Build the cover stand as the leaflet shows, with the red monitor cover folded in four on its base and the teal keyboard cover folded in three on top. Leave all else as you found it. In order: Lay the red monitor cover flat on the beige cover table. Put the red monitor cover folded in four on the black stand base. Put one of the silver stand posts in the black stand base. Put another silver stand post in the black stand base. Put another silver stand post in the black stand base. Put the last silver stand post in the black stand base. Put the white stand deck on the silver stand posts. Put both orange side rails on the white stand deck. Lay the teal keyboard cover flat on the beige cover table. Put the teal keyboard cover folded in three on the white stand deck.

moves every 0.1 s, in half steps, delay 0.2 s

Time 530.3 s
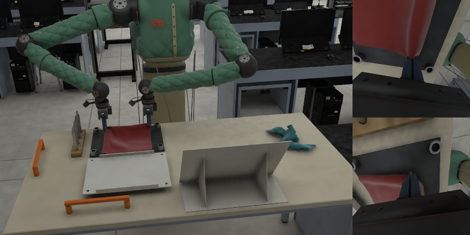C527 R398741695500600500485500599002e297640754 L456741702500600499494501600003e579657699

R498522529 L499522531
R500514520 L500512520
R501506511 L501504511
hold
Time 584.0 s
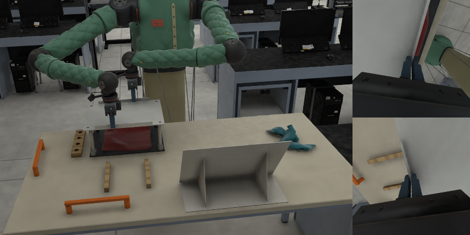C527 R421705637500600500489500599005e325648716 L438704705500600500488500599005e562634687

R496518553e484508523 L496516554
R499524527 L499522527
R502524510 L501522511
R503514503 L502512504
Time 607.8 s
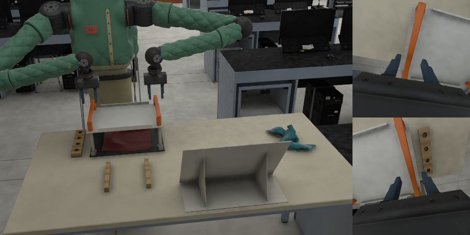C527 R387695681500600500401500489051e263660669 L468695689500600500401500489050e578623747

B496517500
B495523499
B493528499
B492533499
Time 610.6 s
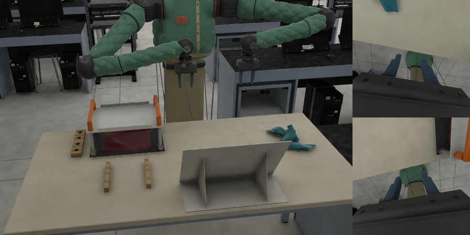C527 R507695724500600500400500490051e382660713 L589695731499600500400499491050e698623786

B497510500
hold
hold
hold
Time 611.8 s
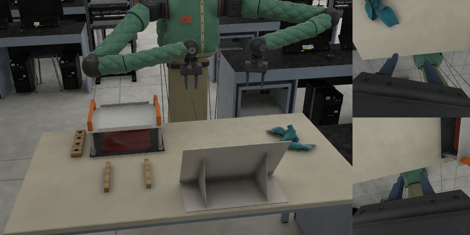C527 R513696717500600500400500490039e389659715 L598697723499600500404499527064e705622787

R497498451 L520506447498556501500e492494477
R498498453 L520506447497554499500
R498498453 L518506448499554498500
R497498451 L517506446500556500500
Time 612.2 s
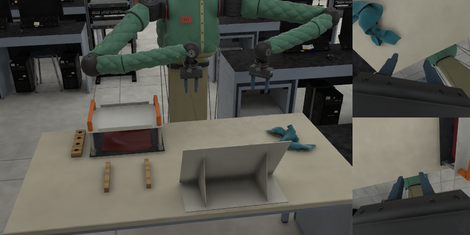C527 R512696706500600501400500490039e388657715 L602699711499600500422500563064e704621784

R497498451 L517506446500558500500
R498498453 L518506448499556498500
R500500452 L518508448497554499500e485498467
R507500457500496500500 L518510448497550499500
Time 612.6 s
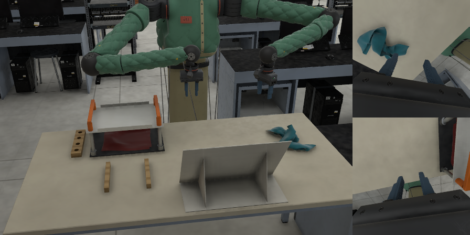C527 R512696695500600501400500490039e389655714 L606701699500600501454499589064e702621779

R526502470500484500500 L519520445500540500500
R550508484497472499500e552498469 L519536445500528500500
R575514496497458499500 L521550444
R593514506500450500500 L519558445497504499500
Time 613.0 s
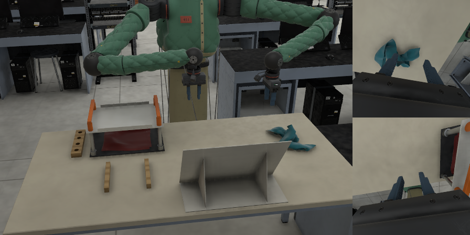C527 R516697687500600501402500483039e392654711 L611705687500600501486499599064e699621774

R601516513500446500500 L520564442
R599516514499446498500 L518562443e469528452
R594516514499446498500 L516558449e468528453
R585512512499452498500 L513552452e469526457
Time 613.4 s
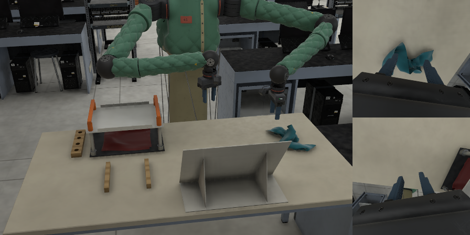C527 R537701687500600500414500448039e409655703 L615719674500600500490500599064e695626768

R567508511499464498500 L510540465
R542504509499476498500 L505524478
R518500505 L503508492
R503498503500496500500
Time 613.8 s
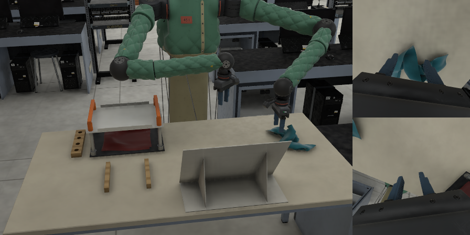C527 R553704689500600500434500425039e426656698 L619730665500600500490500599064e691630761

hold
hold
L498516505
R499498503 L499538507
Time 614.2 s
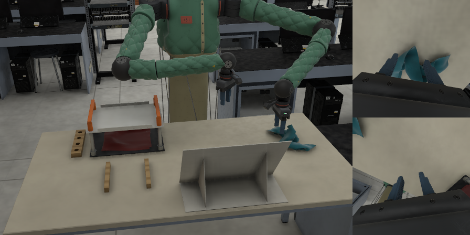C527 R555704689500600500437500422039e429656697 L619730664500600500489500599064e690631760

L500564509502502499500
L500574509
L500572509
L499556507e482528484
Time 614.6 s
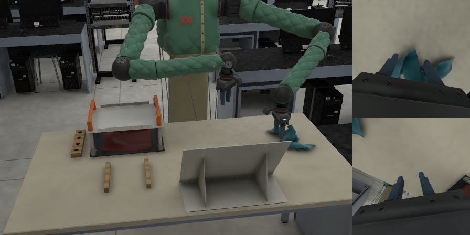C527 R555704689500600500437500422039e429656697 L619740665500600501490499600064e689635760

L499536503
L498522501
L499512503
hold
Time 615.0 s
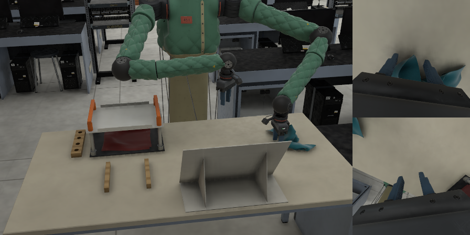C527 R555704689500600500437500422039e429656697 L619752666500600501490499600064e687640758

hold
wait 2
L496496502500500500460
L496496502500500500460
L499496503500500500460
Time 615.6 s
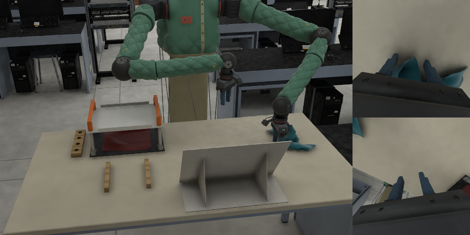C527 R555704689500600500437500422039e429656697 L619753666500600500490500600064e686641758

L499496503500500500460
L499496503500500500475
hold
hold
hold
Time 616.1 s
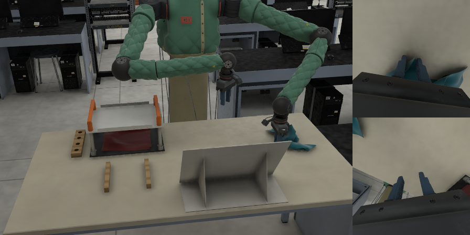C527 R555704689500600500437500422039e429656697 L619753666500600501490499600024e686641758

hold
hold
hold
hold
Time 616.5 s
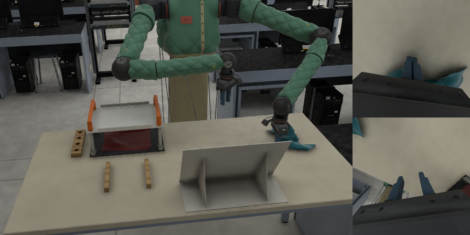C527 R555704689500600500437500422039e429656697 L619753666500600501490499600002e686641758

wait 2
R506502504500494500500 L499486498
R518510505500484500500 L503472492
R536520506499470498500e541498492 L509452485
R549528506499458498500 L514436478500498500500
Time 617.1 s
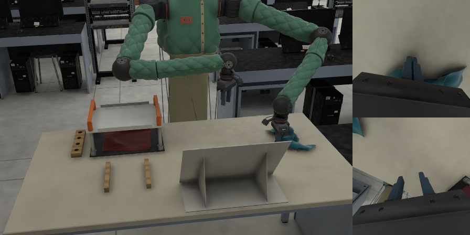C527 R556705690500600500440500420039e429656697 L620752666500600500490500600002e686641758

R560534510499448498500 L519426469500488500500
R564538510498446501500 L523428463500478500500
R567538511498444501500 L526430455499468498500e490480478
R566536509499446498500 L527438453499462498500e486482474
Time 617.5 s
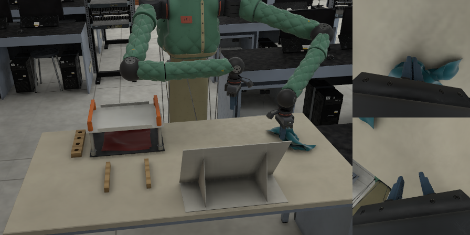C527 R567712691500600500468500405039e439656695 L623739660500600501485499599002e688636758

R566538509499446498500 L521450460500464500500
R568538508499450498500 L514464474500474500500
R574538512499462498500 L508480488499486498500
R581538513499474498500 L503488497
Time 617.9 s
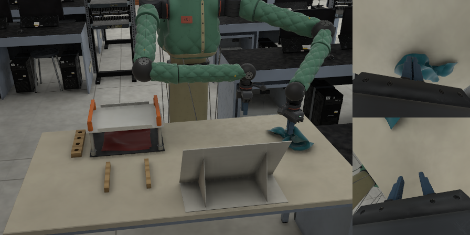C527 R582721692500600500507500400039e454656694 L629728651500600500461499592002e687631756

R590542514500486500500e602518515 L498494501500498500500
R592542513e604518520
R589538512
R582534511
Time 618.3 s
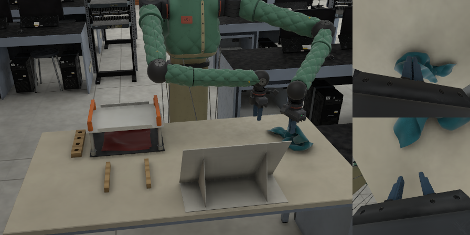C527 R600730694500600500524501403039e472659696 L630727650500600500457500590002e687631756

R561524507
R536514506
R515504504
hold
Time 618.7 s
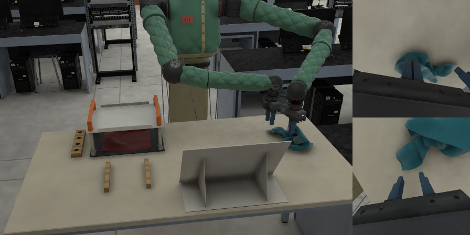C527 R616737696500600501524501403039e489663701 L630727649500600500457500590002e687631756

hold
hold
hold
hold
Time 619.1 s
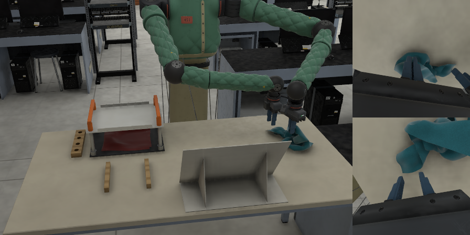C527 R617738696500600500524500403039e491663701 L629727650500600500457500590002e687631756

L499496503
R499496503
L499496503
hold
hold
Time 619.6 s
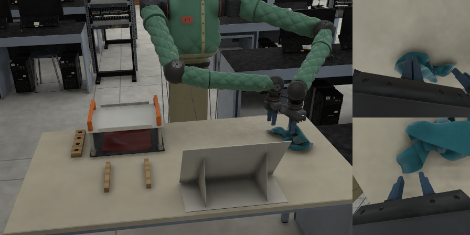C527 R617738696500600500524500403039e491663701 L630727650500600500457500590002e687631756

hold
R497512503
R498528505
R499550507
R499560507e520528519
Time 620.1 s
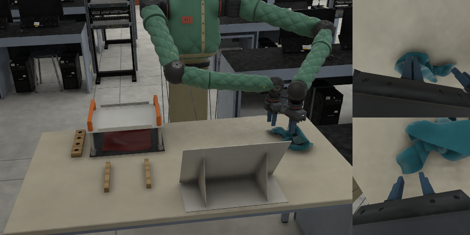C527 R617740696500600500524500403039e492664702 L630727650500600500457500590002e687631756

R497554508
R498540505
R497524503
R497514503
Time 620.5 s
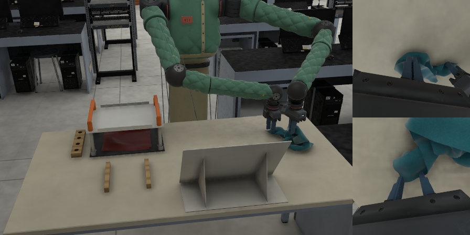C527 R617752697500600500524500403039e493669705 L630727650500600500457500590002e687631756

R496506502
L498496501
hold
hold
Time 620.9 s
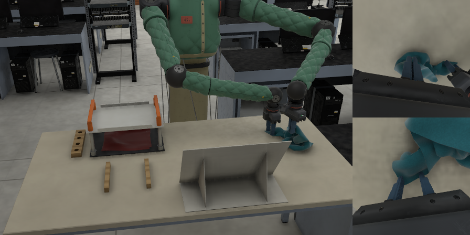C527 R617754698500600500524500403038e493671706 L630726650500600500457500590002e687631756

hold
R496506502498500501490
R496506502498500501490
R496506502498500501490
R496506502498500501490
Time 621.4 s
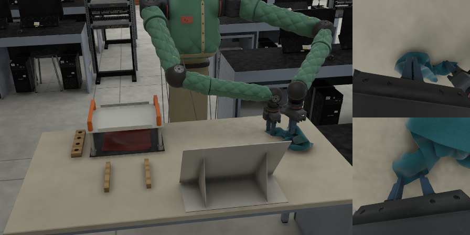C527 R617754698500600500524500403034e494671706 L630727650500600500457500590002e687631756

R496506502498500501490
R496506500500500500490
R496506500500500500490
R496506500498500501490
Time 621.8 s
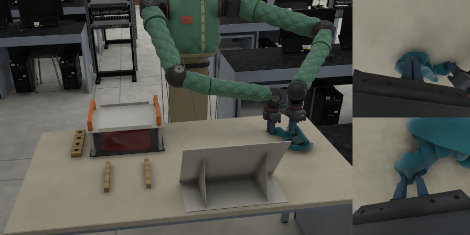C527 R617754698500600500524500403020e494671706 L630727650500600500457500590002e687631756

R496506500498500501491
R496506500498500501495
R496506500498500501495
hold
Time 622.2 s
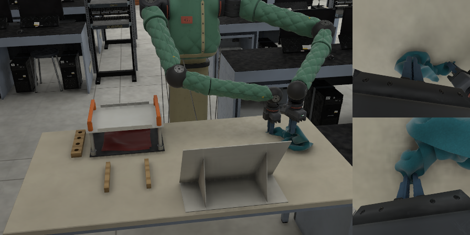C527 R617754698500600500524500403010e494671706 L630726650500600500457500590002e687631756

hold
hold
hold
hold
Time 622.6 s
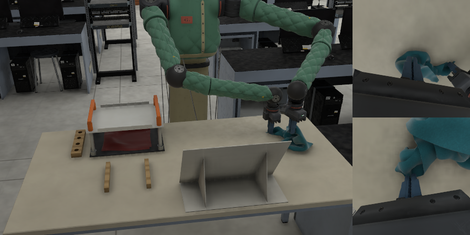C527 R617754698500600500524500403004e494671706 L630726650500600500457500590002e687631756

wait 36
R492494502500498500500 L497488503501496502500
R486480502498496501500 L497476503503490503500
R476452505499490503500 L495458504506482504500
R467426509498486505500 L494442507507476506500e496488491
R458406510498482505500 L493428510510470507500e500478496
R457400511498480505500e475444470 L493424510510468508500
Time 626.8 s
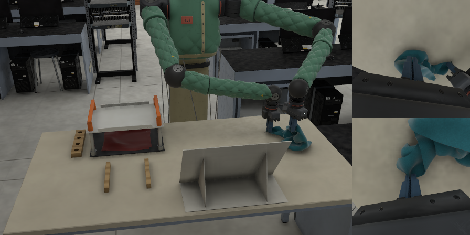C527 R615750698499600500528500404003e491669704 L630722650498600503451497587002e688630756

R455398507498480505500e476444471 L495422509511466510500
R455400507499480507500e477440473 L495424509511466510500
R451408507497478508500 L492430510511466510500
R442410507494476507500 L488436517510466513500
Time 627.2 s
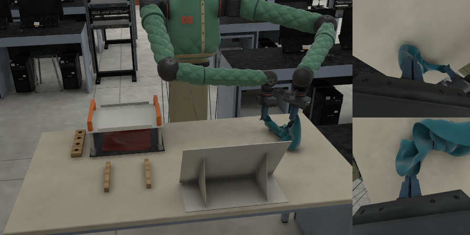C527 R606730700496600497541499409003e483657697 L629707651491599508432488573002e690624758

R430422506494474507500 L484450527509466514500
R416428504493470510500 L480456538508466516500
R409436502493468510500 L475464542506466517500
R406438501491466509500 L476468544505466520500
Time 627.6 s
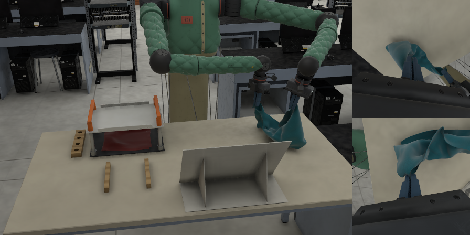C527 R594712701492599493556498417003e473644691 L627695654480597511418477552002e693621762

R405440500491466509500 L474470545505466520500
R408442501491466509500e431440490 L474468543505466520500
R405440500492466510500e426438492 L474468543505466520500
R405440500492466510500e426438497 L475468542505466520500
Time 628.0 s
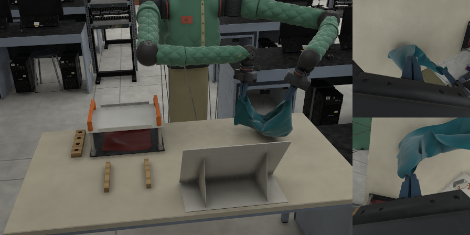C527 R576699701489598484574497433003e458633687 L622688663465593508412464530002e698621772

R406442501491466509500 L476470544505466520500
R406442501491466509500 L476470544505466520500
R409452504491468509500 L477474550502468519500
R414462504492470506500 L478480558500470520500
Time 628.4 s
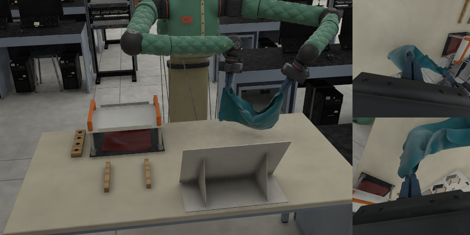C527 R556687700489596474589498454003e441619687 L618682672451587500413451506002e704621784

R420478508493470503500 L481490568498472521500e524492575
R421492510493470503500 L482498576497472521500
R422502512493472503500 L486502584495472522500
R424504513494474501500e417488529 L486504585493474523500
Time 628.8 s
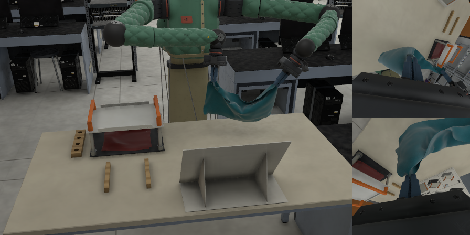C527 R538680701492594466597500476003e422610690 L613679684440579488422439487002e709619799

R423506514494472501500 L488506589492474521500
R429504513494474501500 L487504581494476520500
R456502509496484502500 L490502551495486513500
R482500504 L496500520
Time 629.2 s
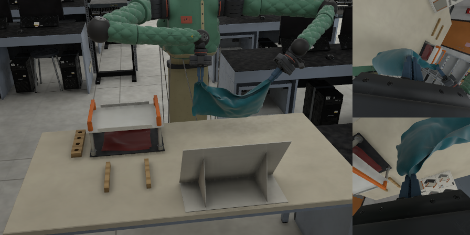C527 R522681704498592460600500496003e403607697 L611680701433568472436427476002e713616823

hold
hold
hold
hold
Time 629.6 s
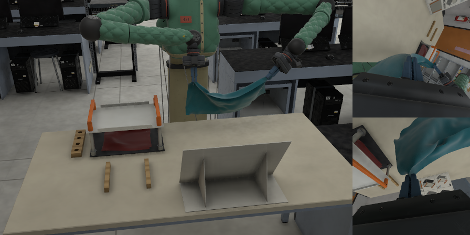C527 R517681705501591458600501503003e396607700 L610680708431564466442423473002e713615830

L494492507
R494496505 L493492508
hold
hold
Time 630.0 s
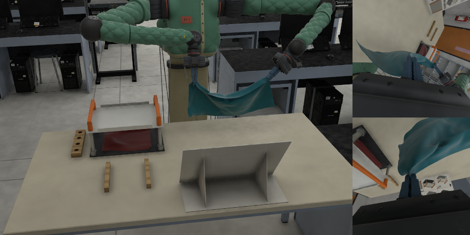C527 R517681705501591458600501503003e396607700 L610680708431564466442423474002e713614831

hold
hold
R475504507497492499500 L494504529499492507500
R454512515496484500500 L490512555495484513500
